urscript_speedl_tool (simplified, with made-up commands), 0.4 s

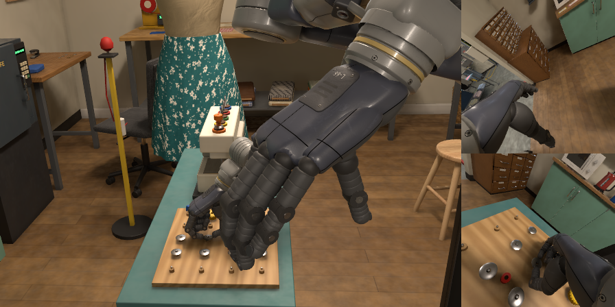R -84 644 977, 2 99 -13, -99 0 -16, 12, tips 17 27 107, 18 63 108, 7 44 74, -10 40 65, -21 39 59. L 52 210 336, 0 100 0, 95 0 31, 96, tips 15 12 123, 21 -106 124, 4 -106 125, -13 -107 122, -28 -104 102. Base. Camera 661, -2 39 92, 100 4 0

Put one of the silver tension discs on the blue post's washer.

right: speedl(in_tool([0.002, 0.000, -0.014, 0.00, 0.00, 0.00]), a=5)
right: rq_move(255)
right: set_thumb([0.002, 0.005, -0.006])
right: set_index([0.001, -0.005, -0.005])
right: set_middle([0.000, 0.000, -0.008])
right: set_ring([0.000, 0.000, -0.009])
right: set_little([0.000, 0.002, -0.003])
left: speedl(in_tool([0.000, 0.000, 0.000, 0.00, 0.00, 0.00]), a=5)
left: rq_move(0)
left: set_thumb([0.000, 0.000, 0.000])
left: set_index([0.000, 0.000, 0.000])
left: set_middle([0.000, 0.000, 0.000])
left: set_ring([0.000, 0.000, 0.000])
left: set_little([0.000, 0.000, 0.000])
set_base([0.000, 0.000, 0.000])
